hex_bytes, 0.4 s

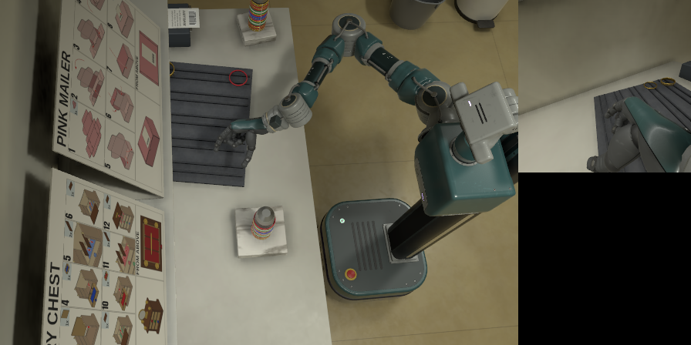R 27 1376 592, -36 67 -65, -87 1 50, 51, tips 15 1 125, 15 92 126, 6 43 74, -10 40 66, -22 40 58. Base. Camera 1514, 7 93 37, 100 -8 0

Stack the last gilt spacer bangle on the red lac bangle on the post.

697C6574C6007B29D377180080080080080080080080080080080080080B7F380C800800800
